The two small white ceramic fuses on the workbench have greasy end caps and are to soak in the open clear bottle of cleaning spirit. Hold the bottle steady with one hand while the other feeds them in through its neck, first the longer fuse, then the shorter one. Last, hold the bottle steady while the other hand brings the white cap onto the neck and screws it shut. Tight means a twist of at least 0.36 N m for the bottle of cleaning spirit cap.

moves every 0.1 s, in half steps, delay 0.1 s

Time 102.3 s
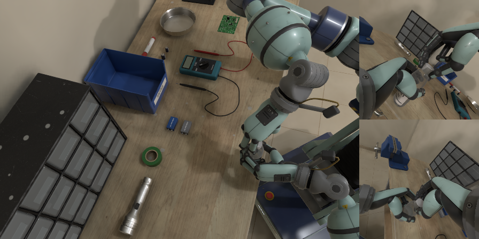C561 R527664316500600500413500452014t508533623i525561625m507563625r490543556e532623409 L525678319461531587591500541017t515471624i524439624m507438623r490456555e601683217

R502498502500510500500
R502500502500510500500
R500500502500512500500t520537481
R500498502502512500500
R502500502500496500500t521537480m498481490 L502498502500500500500
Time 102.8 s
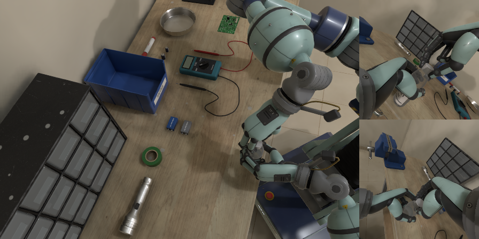C561 R527664316500600499409500459014t508533623i523561625m507563625r490543556e532622408 L525678319461531587591500541017t515471624i524439624m507438623r490456555e601683217

R502500502
hold
hold
hold
R502500500500510500500
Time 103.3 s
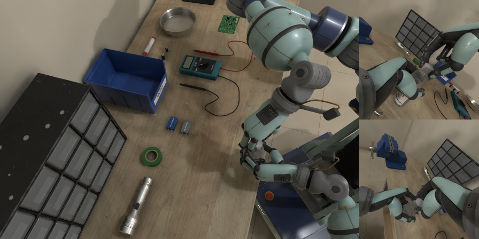C561 R527664316500600499410499456015t510533623i523562625m508563624r490543556e532622408 L526678319462532587592500540017t515471624i524439624m507438623r490456555e601682216

R502500502500516500500
R502500502500514500500
hold
hold
Rt515529488i498486495m497485493 Lt500482495i499506499m498512493
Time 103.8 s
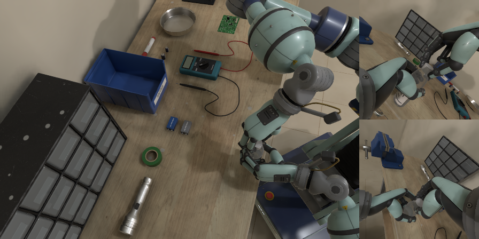C561 R527664316500600499407499462015t509533623i523562625m508563624r490543556e532621406 L526678319462531587592500540017t515471624i524439624m507438623r490456556e601682216

Rt506510497i499495498m499495498
Rt500499500i500501500m501500500
Rm501501500
Rt502499500i499501500
Ri500501500m500501500
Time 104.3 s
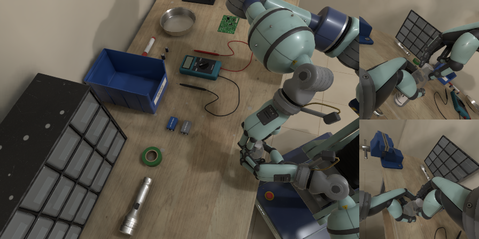C561 R527664316500600499407500463018t508531623i524564625m509565625r490543556e532621406 L525678319462531587592500540017t515471624i524439625m506438624r490457555e601683216

Rt502497500i500503500m500503500
Rt504492501i500507500m500508500r500499503
Rt506487501i500512500m499509500r500499505 L502500502
Rt505491501i500508500m498506500r500499505 Lt500488497i499504499m499508496
Rt503496500i500503500r500499506 Lt500489497
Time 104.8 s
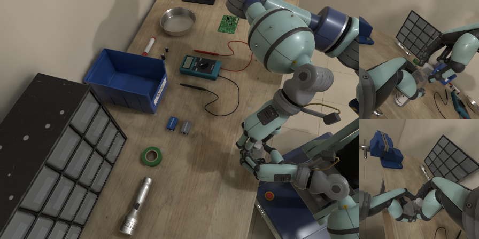C561 R527664316500600499407500463036t513521624i523573625m508573625r490542559e532621406 L525678319461531587591500541017t515471624i524439625m506438624r490457555e601683217

Rt501500500r500499505 Lt500486496i499505498m500509495
Rr500499504 Lt500483496i499507498m500511495
Lt500481494i499508497m500512494
Rr500500501 Li499507498
Lt499488497i499504499m499508495
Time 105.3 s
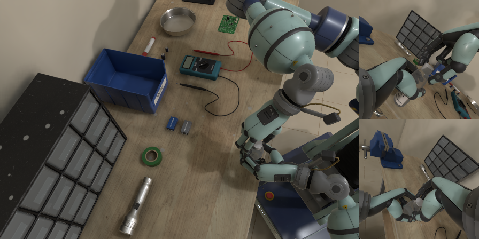C561 R527664316500600499407499463039t514520624i523574625m507574625r490540565e532621406 L525678319461531587591500541017t516471623i524439624m507438624r490457555e601683217

Lt499489498i499503500
Rt500497500i500503500m500503500 Lt500492498i499503500m499506497
R504496499500498500500t500494500i500506500m500506500 Lt500497499i500502499m500503499
Rt500498500i500502500m500502500 L502500502500502500500t500499499i500501499m501500500
R504490501500498500500t501496500i500504500m500504500 Lt500500499i500500499
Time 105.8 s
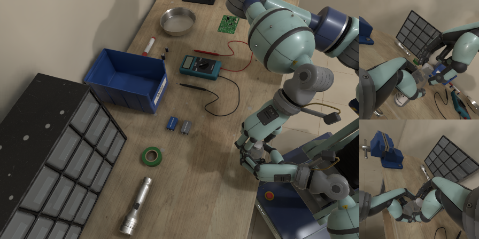C561 R527664316500600499407500462046t514516624i523577625m507578625r490541566e532621406 L525678319461531587591500541020t516472624i524438624m507437624r490457555e601683217

R504482501t501494500i500506500m500505500 Li500499500m500499500
R504468501m500507500 L503498503t499500500i500499500m500499500
R507458503t500495500 Lt500502500i500497500m500497500
R509450504 Lt500507501i500491501m500491500r500500502
R511448504 Lt500513501i500487501m499488501r500501505
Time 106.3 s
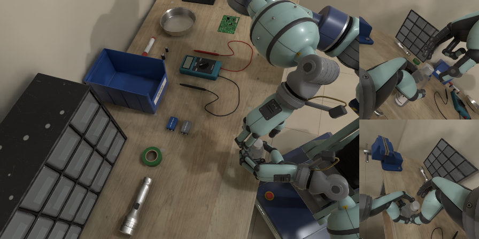C561 R527657316500600499408500462059t515510624i523584625m507584625r490541566e533619406 L525678319462531587592500540024t516475623i524436624m508434624r490457556e601683216

R515450505e507480492 Lt499515501i500485501m499486501r500501506
R520452506 Lt499513501i500486501m499487501r500501506
R523454509 Lt500511500i500487500m499488500r500501505
R523456511 Lt500509500i500489500m500490500r500501504
R523462509 Lt500505500r500501503
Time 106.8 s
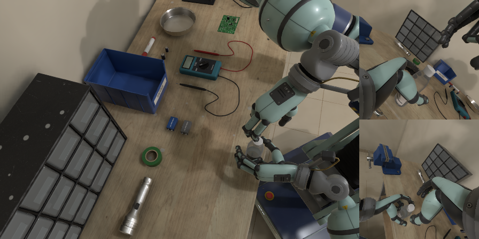C561 R531644317500600499408499462060t515509624i523584625m507585625r490541566e536612407 L526678319462531587592500540063t515493625i524415626m506414625r490459564e601683216

R520472508 Lt500502500m500497500
R515480505
R511488504 L502498500
L506496490
L513490477
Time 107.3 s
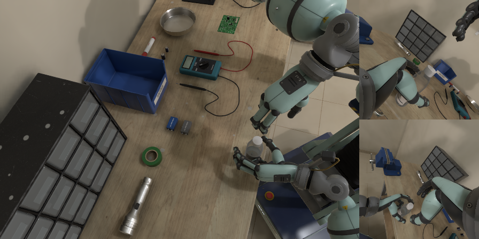C561 R535639319500600499408500462060t515509624i523584625m507585625r490541566e538609407 L526678319462531587592500540071t515497625i524410625m506410625r490460566e601683216

L525478454
L532464433e553458441
L535454427e561446435
L534450433e559442444
L527452445
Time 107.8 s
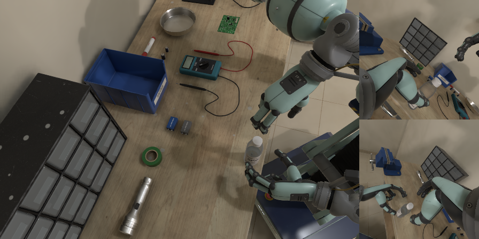C561 R535639319500600499408500462060t515509624i523584625m507585625r490541566e538609407 L532670304462531587592500540071t515496625i524410625m506410625r490460566e612675205

L522460458
L515470474
L509480486
hold
hold
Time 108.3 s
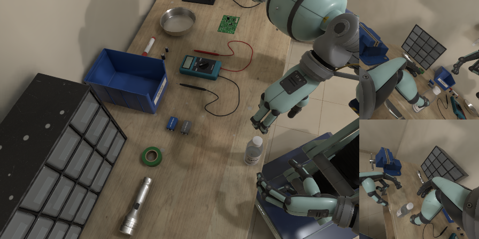C561 R535639319500600499408500462060t515509624i523584625m507585625r490541566e538609407 L536662295462531587592500540071t515496625i524410625m506410625r490460566e622666197

hold
L502498502
hold
hold
hold
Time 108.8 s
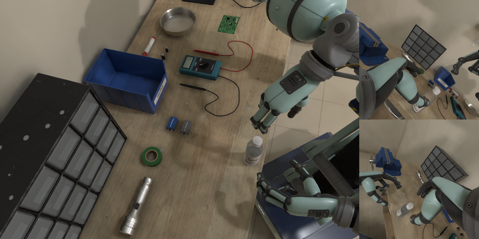C561 R535639319500600499408500462060t515509624i523584625m507585625r490541566e538609407 L536662295462531587592500540071t515496625i524410625m506410625r490460566e622665197

hold
hold
hold
hold
hold
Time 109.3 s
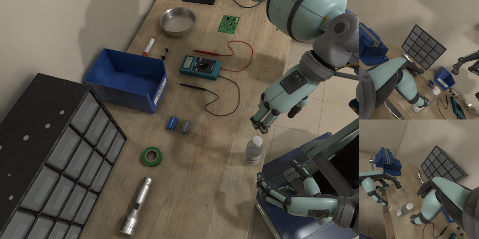C561 R535639319500600499408500462060t515509624i523584625m507585625r490541566e538609407 L536662295462531587592500540071t515496625i524410625m506410625r490460566e622665197

hold
hold
hold
hold
hold
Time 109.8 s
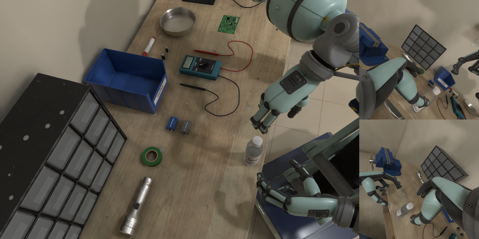C561 R535639319500600499408500462060t515509624i523584625m507585625r490541566e538609407 L536662295462531587592500540071t515496625i524410625m506410625r490460566e622665197

done
